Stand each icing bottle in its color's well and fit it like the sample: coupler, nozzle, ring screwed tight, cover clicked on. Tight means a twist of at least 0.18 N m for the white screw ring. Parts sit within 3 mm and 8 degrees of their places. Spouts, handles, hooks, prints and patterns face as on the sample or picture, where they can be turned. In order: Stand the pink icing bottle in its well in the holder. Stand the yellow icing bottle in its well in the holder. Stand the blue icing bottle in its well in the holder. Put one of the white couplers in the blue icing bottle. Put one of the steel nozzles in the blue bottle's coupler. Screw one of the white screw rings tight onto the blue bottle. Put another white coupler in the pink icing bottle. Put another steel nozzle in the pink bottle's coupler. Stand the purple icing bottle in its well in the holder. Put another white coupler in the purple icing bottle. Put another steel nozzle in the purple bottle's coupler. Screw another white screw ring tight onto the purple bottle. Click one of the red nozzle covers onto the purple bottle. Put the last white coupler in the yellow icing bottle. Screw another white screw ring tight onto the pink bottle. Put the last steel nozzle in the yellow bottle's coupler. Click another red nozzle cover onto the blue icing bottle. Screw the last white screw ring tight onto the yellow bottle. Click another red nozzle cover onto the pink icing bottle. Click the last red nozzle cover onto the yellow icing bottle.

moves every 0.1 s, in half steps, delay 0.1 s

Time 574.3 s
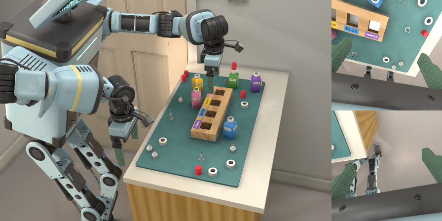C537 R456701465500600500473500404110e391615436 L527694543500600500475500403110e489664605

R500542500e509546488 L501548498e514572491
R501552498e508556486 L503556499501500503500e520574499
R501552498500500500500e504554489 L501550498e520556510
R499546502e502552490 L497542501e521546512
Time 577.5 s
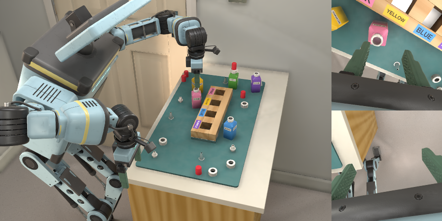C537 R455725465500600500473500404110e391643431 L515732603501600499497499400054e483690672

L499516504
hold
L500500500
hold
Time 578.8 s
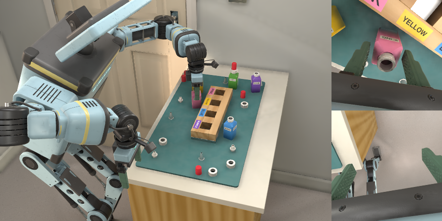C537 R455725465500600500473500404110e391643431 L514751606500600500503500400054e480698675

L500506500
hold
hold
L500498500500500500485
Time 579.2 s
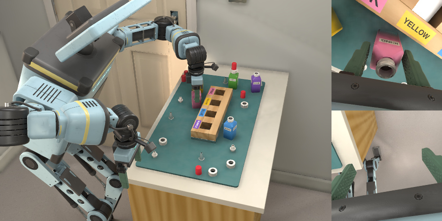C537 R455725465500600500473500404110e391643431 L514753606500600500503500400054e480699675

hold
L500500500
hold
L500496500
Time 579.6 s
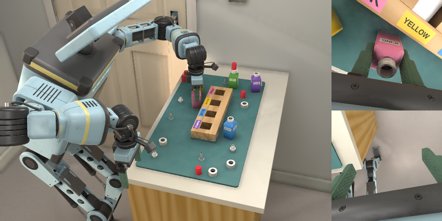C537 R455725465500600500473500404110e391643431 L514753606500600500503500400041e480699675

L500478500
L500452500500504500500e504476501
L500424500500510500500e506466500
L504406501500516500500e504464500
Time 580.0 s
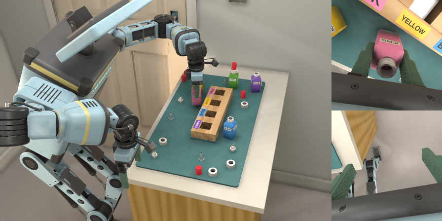C537 R455725465500600500473500404110e391644431 L514747606500600500501500400041e480697675

L519398505500518500500e507462494
L543416510500518500500
L573456518500520500500
L592496523500520500500
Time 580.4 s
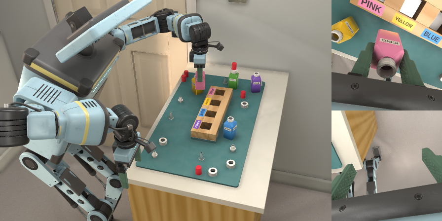C537 R455725465500600500473500404110e391644431 L521727608500600499487499401041e482689673

L591524525500518500500
L577536522500518500500
L554536515501518498500
L531528508501516498500
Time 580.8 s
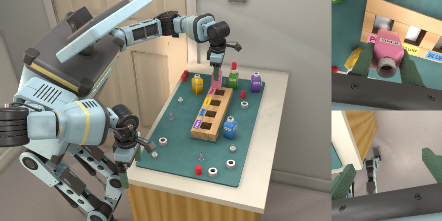C537 R455725465500600500473500404110e391644431 L539732613499600499473499404041e486690668

L512516503501510498500
R500500500
hold
hold
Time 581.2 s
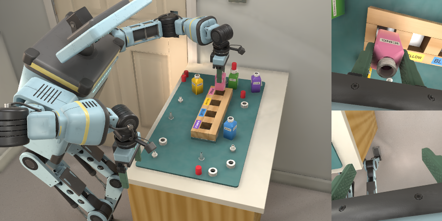C537 R455725465500600500473500404110e391644431 L541735614500600500467500406041e487692666

L499510504500498500500
L498520506
L498524506
L499524502
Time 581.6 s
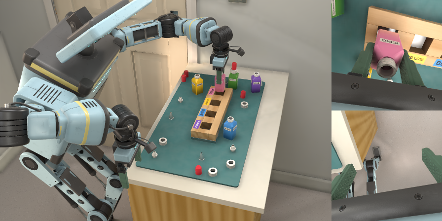C537 R455725465500600500473500404110e391644431 L541738614500600500468500405041e486693667

L500526500e499504502
L500528500e499504502
L500530500e500506500
L500532500e497514501
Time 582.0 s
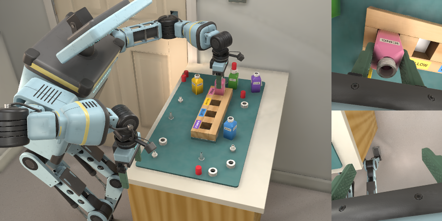C537 R455725465500600500473500404110e391644431 L541744615500600500468500405041e486694668

L500530500e497514501
L500522500e501508498
L500510500
hold
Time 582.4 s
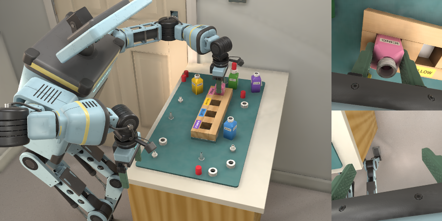C537 R455725465500600500473500404110e391644431 L541750615500600500468500405041e486697668

hold
L500502500500500500511
hold
hold
hold
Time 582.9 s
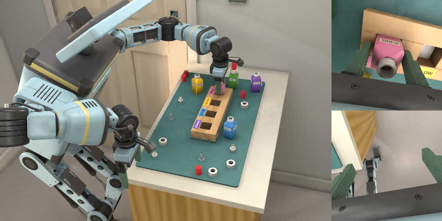C537 R455725465500600500473500404110e391644431 L541750615500600500468500405052e486697668

L500490500
L500474500
L497452503500508500500
L488430508500522500500
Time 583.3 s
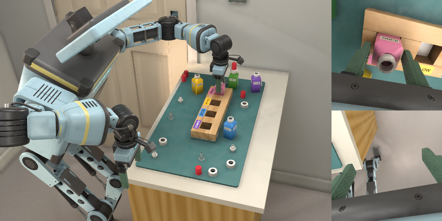C537 R455725465500600500473500404110e391644431 L541747615500600500467500405052e486696668

L475422520500534500500
L458430535500538500500
L442450548500538500500
L430474558499536502500
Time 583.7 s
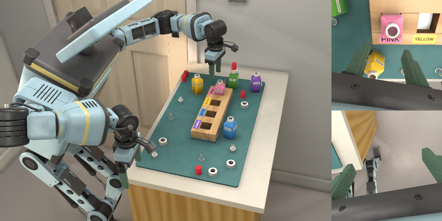C537 R455725465500600500473500404110e391644431 L534731620501600500445500416052e482691673

L427498560501536503503e438492566
L431516555502538501500
L450526540500538500500
L472530523499536502500
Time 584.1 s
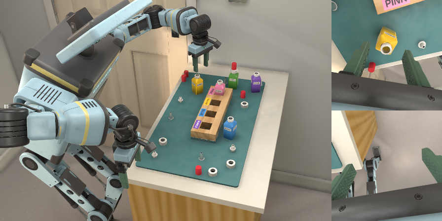C537 R455725465500600500473500404110e391644431 L519731632501600500424501435055e469689687

L487526510499528502500
hold
hold
L501500498500500500500
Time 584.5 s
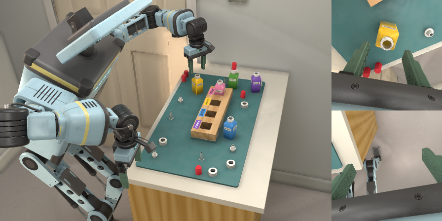C537 R455725465500600500473500404110e391644431 L517735634500600500414500448055e465691690

hold
L500510500500502500500
L501524498
L501542498502502501500
L500556500
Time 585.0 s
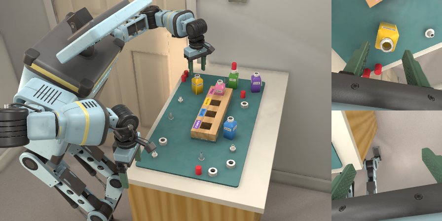C537 R455725465500600500473500404110e391644431 L517738634500600499414500449055e465691690

L500560500
L500554500
L500538500
L500522500
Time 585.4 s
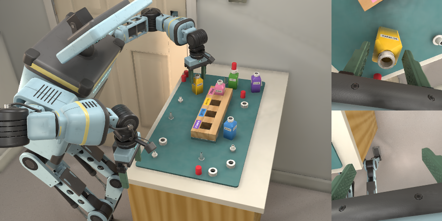C537 R455725465500600500473500404110e391644431 L517750634500600500414500450055e465694690

L500510500
L500504500
hold
L500500500498500499484
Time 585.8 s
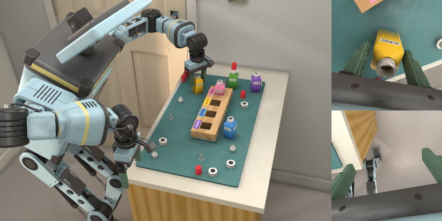C537 R455725465500600500473500404110e391644431 L517753634500600500414500450055e465695690

hold
hold
hold
L500498500
L500482500500490500500
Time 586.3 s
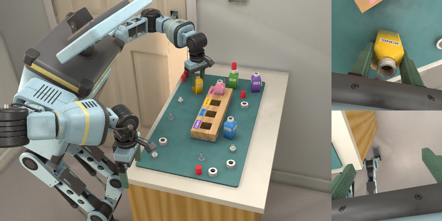C537 R455725465500600500473500404110e391644431 L517753634500600500414500450041e464695690

L500462500500480500500
L501438498500478500500
L501420496500478500500e505476498
L507410483500476500500e518474488
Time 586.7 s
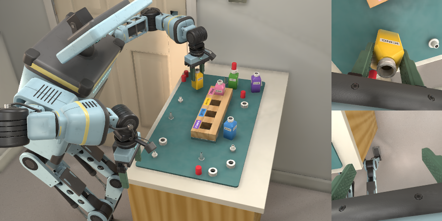C537 R455725465500600500473500404110e391644431 L517743634500600500421500438041e464694690

L515414467502476501500e537478472
L526432444502476501500
L533450427500476500500
L537470416500478500500
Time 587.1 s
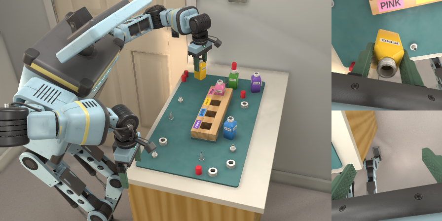C537 R455725465500600500473500404110e391644431 L521727625500600500434500425041e472689684

L539486412500478500500
L539500410500476500500
L538514414501476498500
L534532425501478498500e534504440
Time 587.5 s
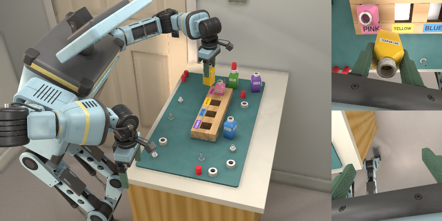C537 R455725465500600500473500404110e391644431 L529725606499600500448500414041e485688669

L527544442498478499500
L516544465498476499500
L505538487500478500500
L501518498500488500500
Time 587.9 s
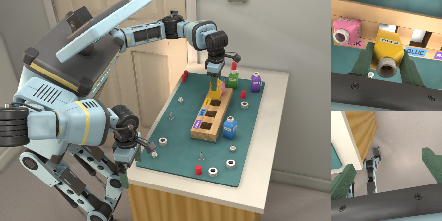C537 R456725465500600500473500404110e391644431 L534734595500600500464500407041e492690658

L500504500
hold
hold
L500510500499498497500
L500522500
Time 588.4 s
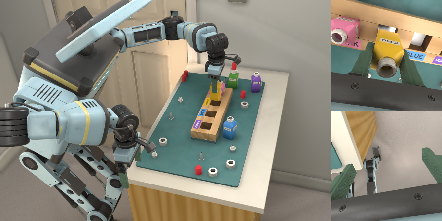C537 R455725465500600500473500404110e391644431 L534735595499600500467500406041e492691657

L500526500500498500500
L500524500
L500526500
L500528500
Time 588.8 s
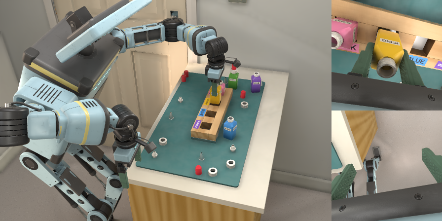C537 R455725465500600500473500404110e391644431 L535740595500600500469500405041e491694658

L500530500
L500534500
L500528500
L500520500
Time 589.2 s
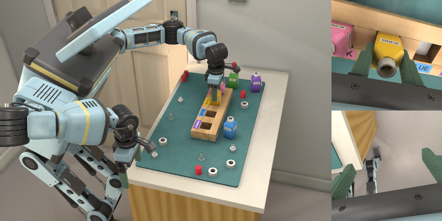C537 R455725465500600500473500404110e391644431 L535747595500600500469500405041e491697658

L500510500
hold
hold
L500502500500500500511
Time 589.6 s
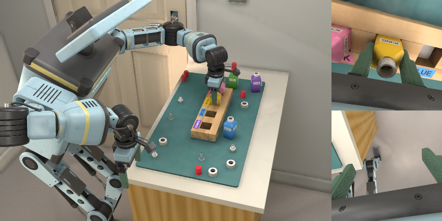C537 R455725465500600500473500404110e391644431 L535750595500600500469500405041e491698658

hold
hold
hold
L500488500
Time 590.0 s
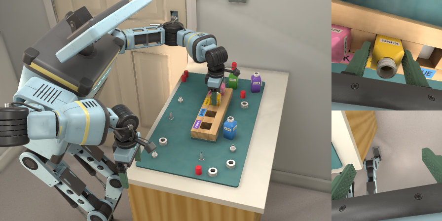C537 R455725465500600500473500404110e391644431 L535750595500600500469500405052e491698658

L500470500e502482501
L501446496500502500500e506468496
L500420494500508500500
L505410476500512500500
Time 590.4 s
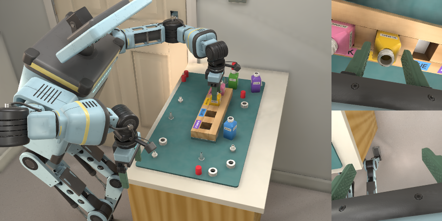C537 R455725465500600500473500404110e391644431 L535742594500600500467500406052e491695658

L512418447500514500500
L519444419502514501500
L523470402502514501500
L524492395500514500503
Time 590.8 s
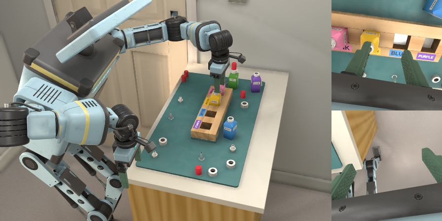C537 R455725465500600500473500404110e391644431 L538726581500600500457500409052e496687647

L524508394500514500500e514490392
L526520396501514498500
L524530406501514498500
L517536429498512499500
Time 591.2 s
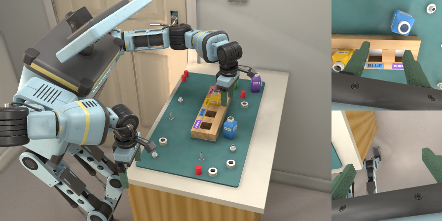C537 R455725465500600500473500404110e391644431 L543729559500600500448500414055e499685623

L510538459498512499500
L507530483499510497500
hold
L500502500500502500500
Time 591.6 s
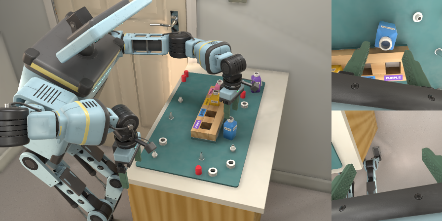C537 R455725465500600500473500404110e391644431 L545735551500600500442500419055e499689611

L500500500
hold
hold
L501516503500496500500
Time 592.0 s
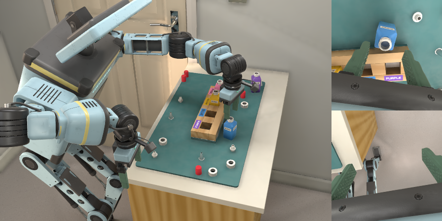C537 R455725465500600500473500404110e391644431 L545735551500600500441500419055e498689611

L500534504500494500500
L500552504
L500560500
L501558498e497526503
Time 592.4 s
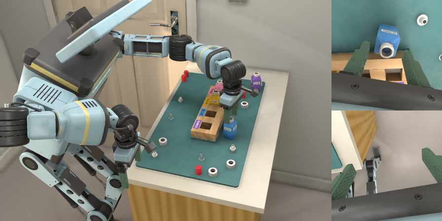C537 R455725465500600500473500404110e391644431 L545744551500600500443500418055e499692612

L500546500e499516502
L499530502
L500518500
hold
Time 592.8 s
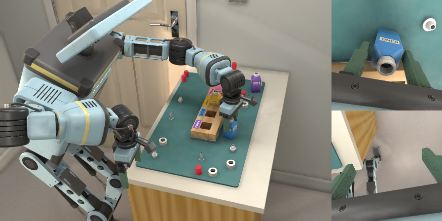C537 R455725465500600500473500404110e391644431 L545753551500600500443500418055e498697612

hold
L500500500500500500484
hold
hold
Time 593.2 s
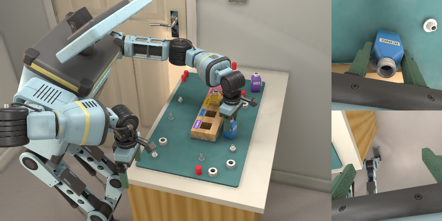C537 R455725465500600500473500404110e391644431 L545753551500600500443500418041e498697612

hold
L500496500
L500480500
L500458500
L498430499500494500500
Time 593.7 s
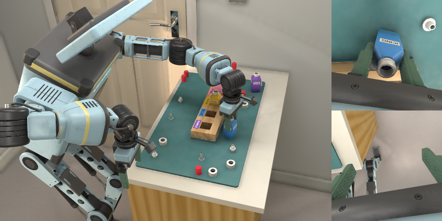C537 R456725465500600500473500404110e391644431 L545750551500600500443500418041e498697612

L494410504500488500500
L484404519501486498500
L471416540500486500500e503460557
L456448564500486500500e502478587
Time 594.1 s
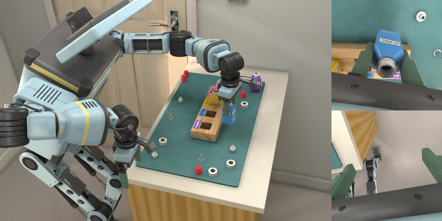C537 R455725464500600500473500404110e391644431 L543732554501600500450501413041e499689615

L445482581500484500500e496500608
L442514583499484502500e491518606
L450528573499486502500e486522591
L464538548499486502500e487526560
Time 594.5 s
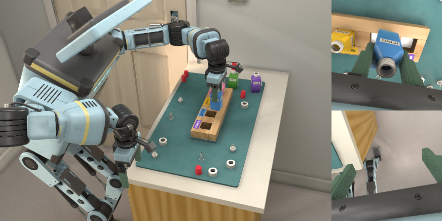C537 R455725465500600500473500404110e391644431 L531729570501600500461500408041e498687636

L482534523500486500500e492518531
L493524508
hold
hold
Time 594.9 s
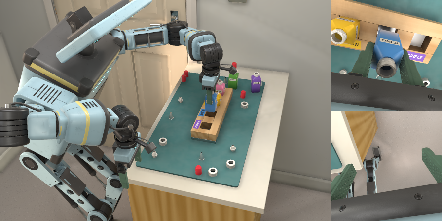C537 R455725465500600500473500404110e391644431 L528735575501600500468500405041e496691644

hold
L502510501499498502500
L502520501
L501526503
L499524502
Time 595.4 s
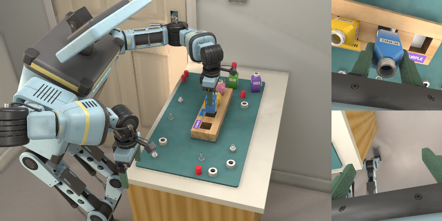C537 R455725465500600500473500404110e391644431 L528737575500600500468500405041e496693644

L498526499
L500528500
L500532500
L500532500
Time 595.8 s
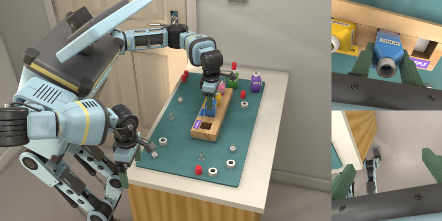C537 R455725465500600500473500404110e391644431 L528743575500600500468500405041e496696645

L500528500
L500522500
hold
hold
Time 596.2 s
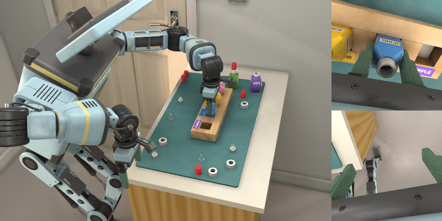C537 R455725465500600500473500404110e391644431 L528750575500600500468500405041e496699645

hold
L500502500500500500511
hold
hold
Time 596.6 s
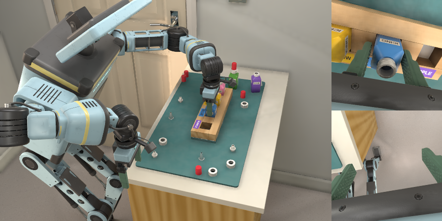C537 R455725465500600500473500404110e391644431 L528750575500600500468500405052e496699645

hold
L500490500
L500472500
L498446499e503472499
L494422498e506456496
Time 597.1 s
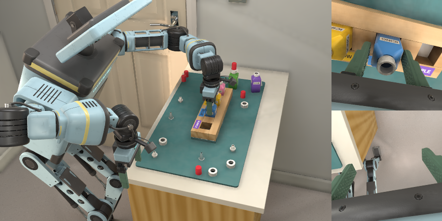C537 R455725465500600500473500404110e391644431 L528747575500600500468500405052e496698645

L478418485
L451432470
L431454458
L416486450
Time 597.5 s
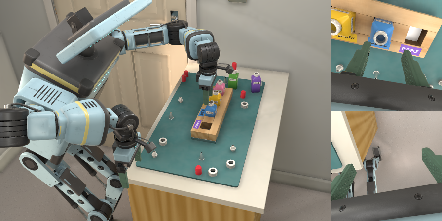C537 R455725465500600500473500404110e391644431 L523731572500600499468499405052e497690643

L412510446
L410524443
L413528447e506510457
L413528447
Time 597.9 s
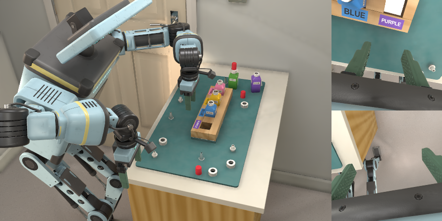C537 R455725465500600500473500404110e391644431 L504732560500600500468500405052e498691636

L412530446500502500476
L412532446
L415532448
L415534448
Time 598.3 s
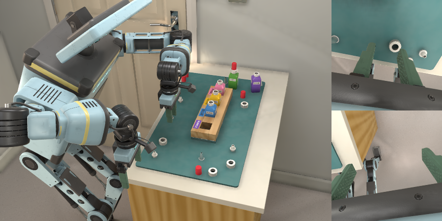C537 R455725465500600500473500404110e391644431 L485738549500600500468500405030e499694623

L420540452
L429546457
L446544468e489520453
L469540481
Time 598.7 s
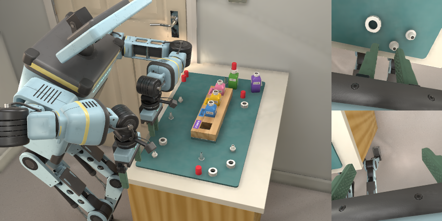C537 R455725465500600500473500404110e391644431 L467747538500600500468500405028e497699608

L487528490
hold
L500502500
hold
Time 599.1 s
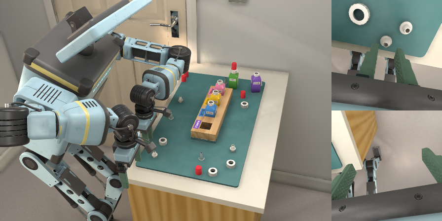C537 R455725465500600500473500404110e391644431 L463753535500600500468500405028e496702604

hold
L502516501
L504532501
L504538501
